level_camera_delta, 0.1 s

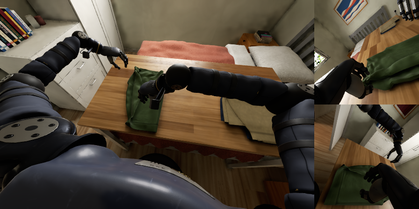R -39 405 269, 0 100 0, -86 -1 50, 30, tips 15 24 124, 21 69 125, 4 69 125, -13 70 122, -28 71 109. L -219 422 555, 24 97 5, -95 24 -20, 29, tips 15 -25 124, 21 -69 125, 4 -69 125, -12 -70 121, -28 -71 109. Base. Head 20 57. Camera 556, 0 84 54, 100 0 0

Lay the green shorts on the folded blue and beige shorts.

R529503522501498502501t500500500i500500500m500501500r500501500l500500500 L501500500t500501501i500500500m500500500r500500500l500500500 B500500500
